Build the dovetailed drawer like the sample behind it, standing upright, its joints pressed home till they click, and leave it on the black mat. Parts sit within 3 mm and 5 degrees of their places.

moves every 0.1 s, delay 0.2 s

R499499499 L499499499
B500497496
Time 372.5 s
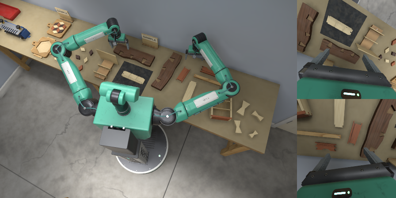C567 R566793449501600500401501516110e602751364 L429769465500600499401500515110e343727430

B499489486
B499478473
B498467460
B496457447
B495449436
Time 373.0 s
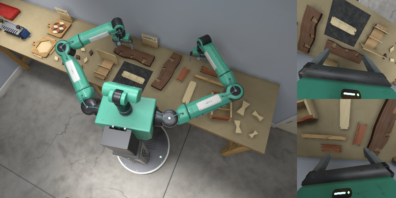C567 R577792441501600500402501521110e607751357 L440769464500600499402501520110e351727433

B494443428
B494440424
B493438421
B493438422
B493441425
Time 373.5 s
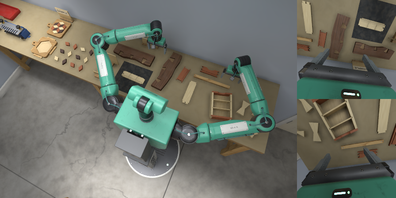C567 R630793397500600500410501544110e637751311 L503769452500600499410500543110e405727443

B494445431
B495452439
B496461451
B498471462
B499482476
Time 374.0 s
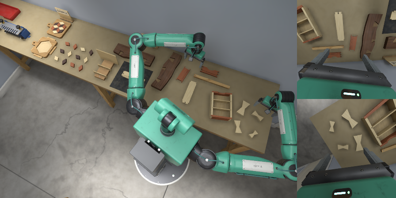C567 R670793339500600500424500565110e656751253 L561769424499600500423499564110e465727440

hold
hold
hold
hold
hold
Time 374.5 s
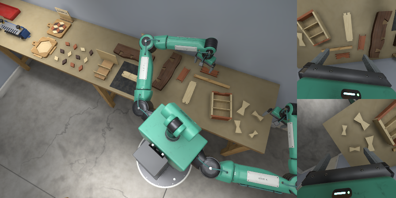C567 R676792326500600500428501569110e659751236 L572769417499600500427500568110e482727436

hold
hold
hold
hold
hold
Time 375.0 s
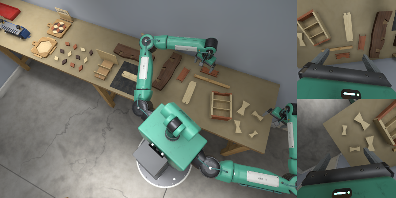C567 R677793326500600500428500569110e658751236 L573769416499600500427500568110e483727436

L498500501500499500470
L496506508500496500500
L493513516499491501500
L490518522497480502500
L489519524496469503500
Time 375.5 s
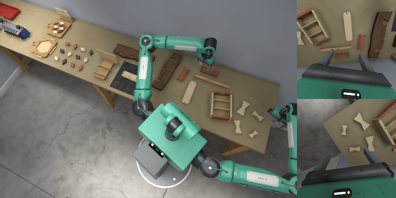C567 R677793326500600500428500569110e658751236 L572771419499600500424500565080e482727436

L489519522496462504500e494507503
L490519519497460505500e497505502
L491518519497460506500e499503501
L491519518497460507500
L491519518498460508500
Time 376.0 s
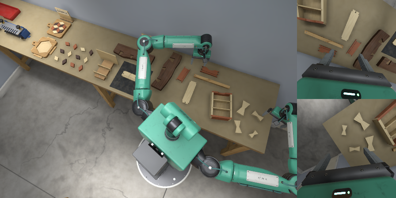C567 R677793326500600500428501569110e658751236 L567781430494599492401495512080e478732438

L491520517498461509500
L492520517499461509500
L492520516500461510500e505504501
L492520515500462511500e507504501
L492521514500461511500e508504501
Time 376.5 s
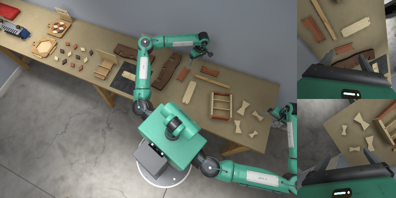C567 R677793326500600500428501569110e658751236 L564792440488598482419480445080e478735439

L493523514501461512500
L493523513501462513500
L493524512501462514500
L494524511502463514500
L494524510503463515500e515507501
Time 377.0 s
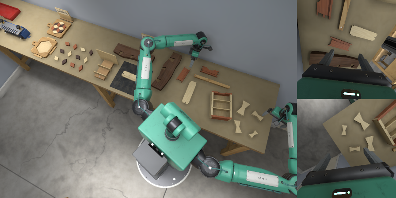C567 R677793326500600500428501569110e658751236 L561803447482594473478469407080e480737440

L495525508503464516500e516507500
L495525507503464516500e517508500
L495526506504464517500
L496526505504465518500
L497527504504466518500
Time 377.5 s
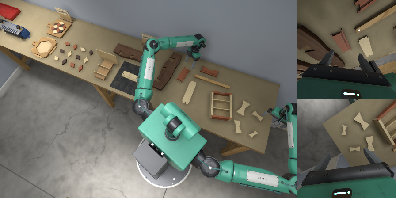C567 R677793326500600500428501569110e658751236 L559817452476590464548478415080e487741440

L498527502504475514500
L498524501503484509500e508522502
L498516500502492504500
hold
hold
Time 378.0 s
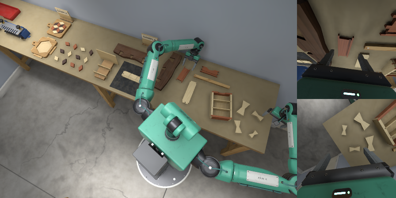C567 R677793326500600500428500569110e658751236 L558830454472587458583500445080e493748440

hold
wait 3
L499499499
hold
L498498498
hold
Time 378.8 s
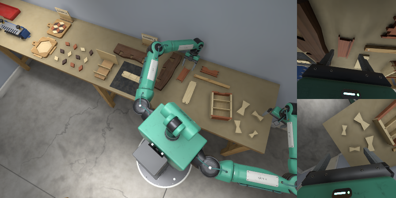C567 R677793326500600500428501569110e658751236 L558831454473587459584500445080e493750441

hold
hold
L496506501499500500500
L493514502
L493523502
L495527501
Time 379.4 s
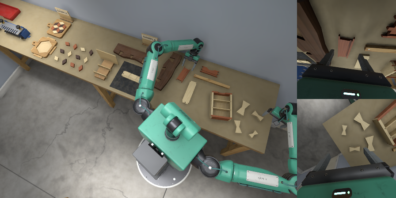C567 R677793326500600500428500569110e658751236 L557831454473587458584500445080e492750441

L498523499
L499514499
L499505499
hold
hold
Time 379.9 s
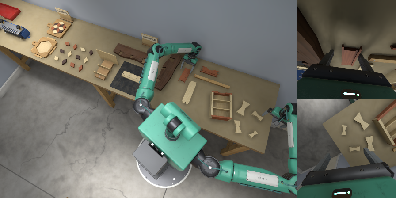C567 R677793326500600500428501569110e658751236 L556843454472586458584500445080e493756441

L499499500500501500460
L499500500500501500460
L499500499500500500460
L499499499500500500490
L499498500500500500490
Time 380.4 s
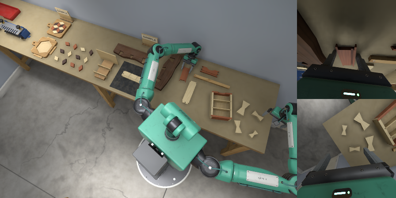C567 R677793326500600500428501569110e658751236 L556843454472586458583500445056e493757441

L499499500500500500490
hold
hold
hold
hold
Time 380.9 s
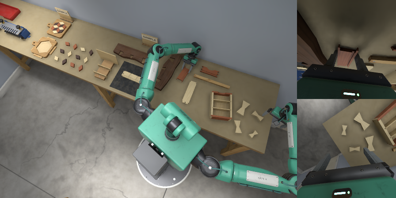C567 R677793326500600500428501569110e658751236 L555843454472586458583500445056e493757441

hold
L499490499
L498479499
L492462498499502495500
L483450496497506490500
L470449494495511480500e439477501
L458455492494516472500
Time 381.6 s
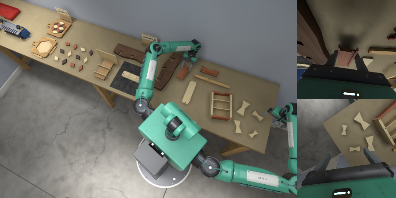C567 R677793326500600500428500569110e658751236 L554833454475587458582496443056e489753442

L449464490495518466500
L446471489497519465500
L444477489499519464500
L443480489502519464500
L440484489505519464500
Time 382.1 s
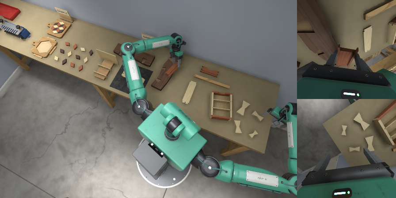C567 R676792326500600500428501569110e658751236 L531813450509588453548455425056e447748440

L440486489508518465500
L440489489511516465500
L440491489513515465500
L440493489515514466500e450531438
L440495490518513467500e459535437
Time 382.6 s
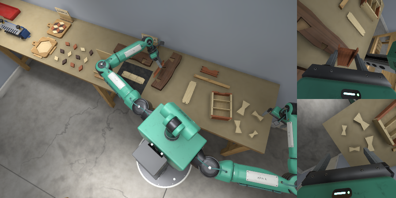C567 R676792326500600500428501569110e658751236 L500806446548574454489453413056e403764418

L441498490519511469500e469537440
L444502490518508472500e478534445
L456506492512505482500e487524461
L471508494506503492500e494513478
L487506497502502498500
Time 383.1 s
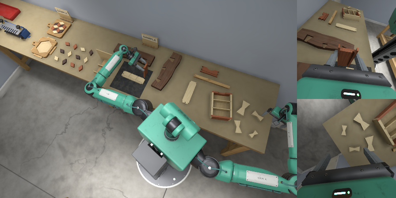C567 R676792326500600499428501569110e659751236 L470805442577551461457495410056e382782386

L496502499
hold
hold
hold
hold
hold
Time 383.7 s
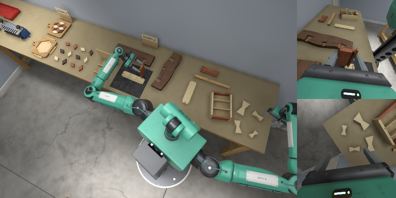C567 R676793326500600499428501569110e659751236 L465807441578550461455499411056e380785380

hold
hold
L501499499
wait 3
L500501492
L500503484
L499503478
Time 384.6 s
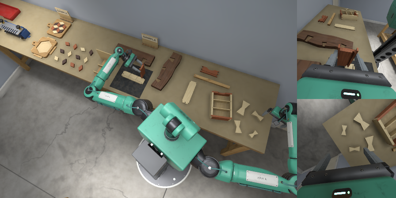C567 R676793326500600499428501569110e659751236 L465807441577550461455499411056e380785381

L499503476
L500504480
L501504486500501499500
L500504493
L500504497
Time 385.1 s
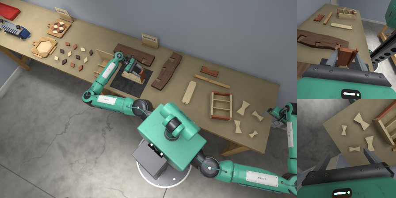C567 R676792326500600500428501569110e659751236 L465810431578550461455500411056e378787372

hold
hold
hold
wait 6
L499501499
L498502498
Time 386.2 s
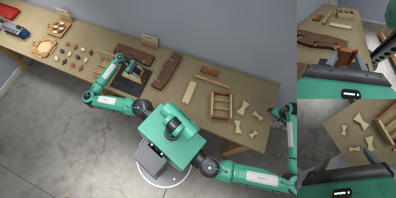C567 R676793326500600499428501569110e659751236 L465811430578549460455500411056e377788371

L498502498e500503498
L499502499e501503501
L499502499e501502501
L500503499
L500503499
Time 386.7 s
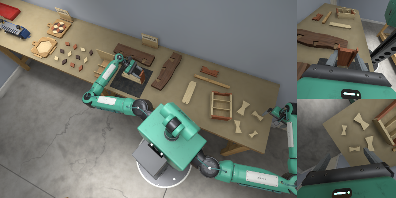C567 R676793326500600499428501569110e659751236 L465813430578549460455500411056e377788371

L500502499
L499501499
hold
hold
hold
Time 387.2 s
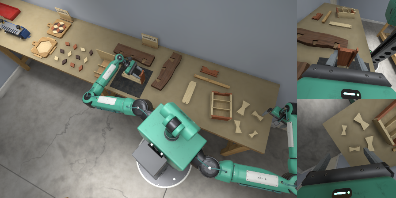C567 R676793326500600499428501569110e659751236 L465814430578549460455500411056e377789370

L500502499
L500505499
L500506499
L499506499
L500509499500500501500
L500510499
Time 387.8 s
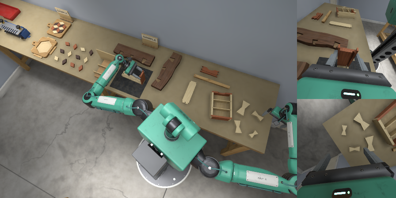C567 R676792326500600500428501569110e659751236 L465815430578549461455500411056e377788371

L499511498
hold
L499508498
hold
hold
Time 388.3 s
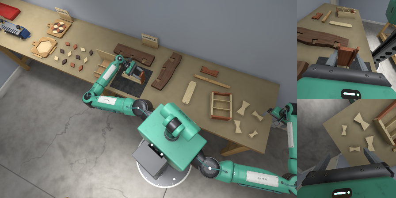C567 R677793326500600500428500569110e659751236 L465817431578548460455500411056e378789371

L499503498
L499500498
L499497498
L499495498
L500495499
L500496499
hold
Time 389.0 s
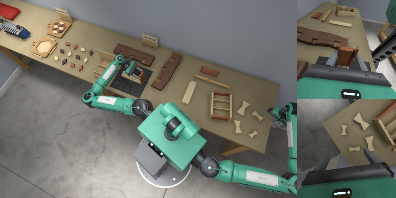C567 R676792326500600499428501569110e659751236 L464816430578549461455500411056e377788370

hold
hold
L500502499e501504501
L500504499
L500503499
L500501499501500500525
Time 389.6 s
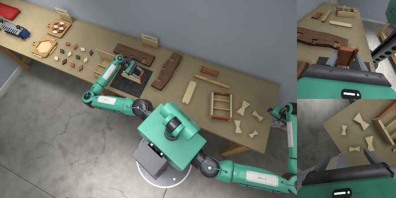C567 R676793326500600499428501569110e659751236 L465816430577549460455500411056e377788371

hold
hold
hold
L499498499
L495492501
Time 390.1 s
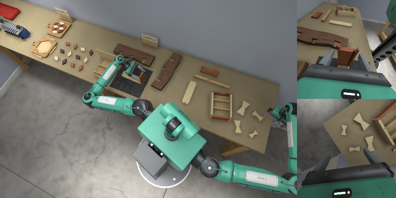C567 R676792326500600499428501569110e659751236 L465817430577550461455500411081e377789370

L491484503
L487474505
L484468506
L485471506e501498505
L489479504e501500504
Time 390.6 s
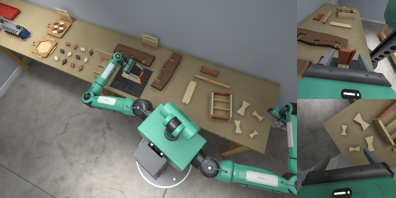C567 R676793326500600499428501569110e659751236 L461809432577550461455500411081e377788371

L494488502
hold
hold
hold
B499502503
B497506511
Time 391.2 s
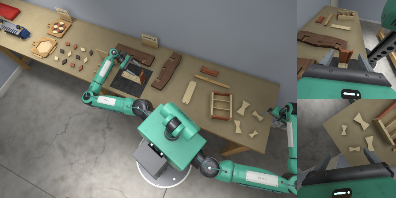C567 R676793326500600499428501569110e659751236 L457802434577550461455500411081e377787372

B494513522
B491521534
B488528546
B485534557
B482538565
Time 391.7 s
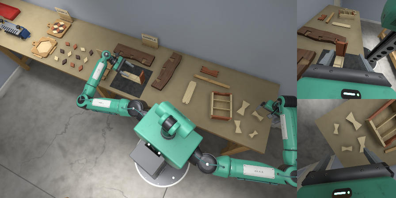C567 R667793341500600500423500564110e656751247 L440802432580550467461500408081e368787366

B480542572
B478545578
B477546579
B476547581
B477546580
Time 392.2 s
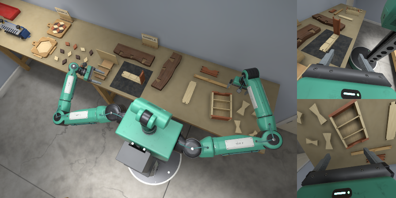C567 R626793386500600500409501542110e640751290 L383802418586550488486500401081e332787337

B479545578
B480542573
B482538565
B484534557
B487528548
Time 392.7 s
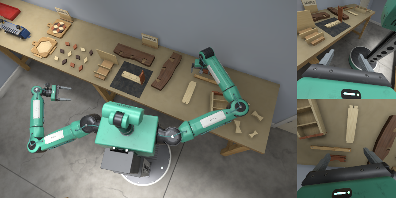C567 R569792421501600500401501516110e609751334 L327803385586549512514500401081e300787292

B490521537
B493515526
B497508513
hold
hold
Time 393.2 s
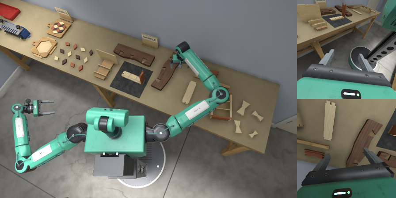C567 R537792433501600500400501502110e586751354 L302802363584549524527500404081e287787264

hold
hold
hold
hold
hold
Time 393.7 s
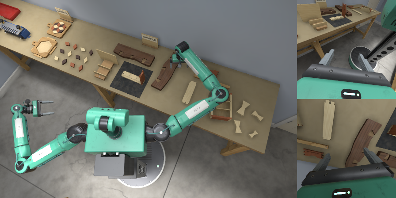C567 R537793433501600500400501502110e585751355 L303802363583550524527500404081e287787263

R511503504500503499470
R522507509499507498500
R534510513498519494500
R541512515498530490500
R543514516498536487500
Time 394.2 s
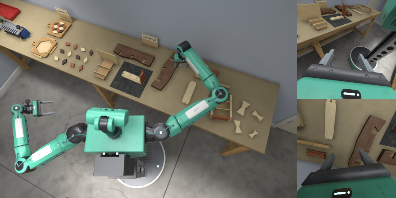C567 R543794435503600499400503509080e585752355 L303802363584550524527500404081e287787263

R541514516499537486500
R541514516501538485500e489498515
R540514515503538484500
R541515515505538483500
R539516515506536482500
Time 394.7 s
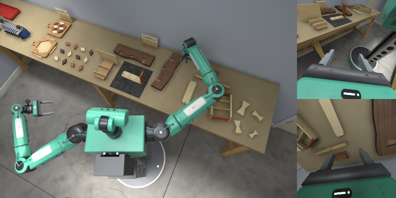C567 R565802443522597488429524566080e582752361 L303802363583550524527500404081e287787263

R538518514508535481500
R537520514509535481500
R536523513511534480500
R533525512512533480500
R529529510514532479500
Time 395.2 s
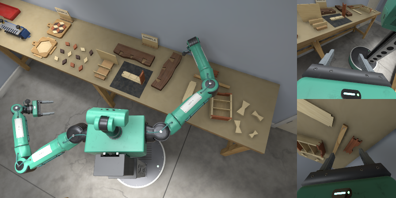C567 R584811450541588477493528596080e575754369 L303802363583550524527500404081e287787263

R524532509514529480500
R516532506511521485500
R508527503507512491500
R503516500504505495500
hold
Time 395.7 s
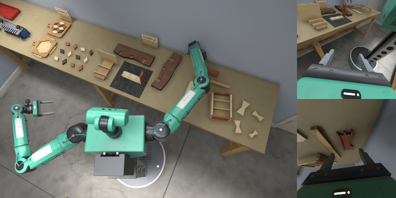C567 R597827454555578470545503589080e567763379 L303802363583550524527500404081e287787263

hold
hold
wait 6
R501499498
hold
hold
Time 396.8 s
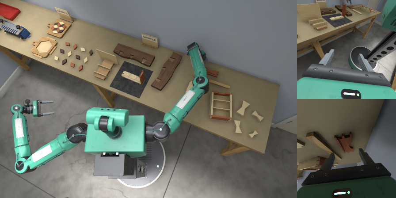C567 R597830454557577470547499588080e566766380 L303802363584550524527500404081e287787263

R500499499
R500500499
R500507499500499500500
R501516498499498501500
R501525498499498501500
R500527499500498500500
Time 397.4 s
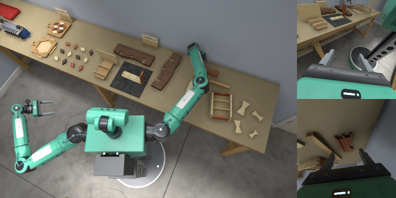C567 R597831454557577470546499589080e566766380 L303802363584550524527500404081e287787263

R500522499
R500513499
R500506499
hold
R500499499
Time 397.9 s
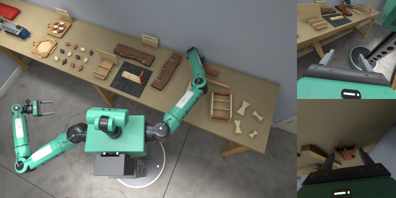C567 R597842454558576471544500590080e565771381 L303802363583550524527500404081e287787263

R500498499500500500460
R501499499500500500460
R501499499500500500460
R500500499500500500460
R500500499500500500490
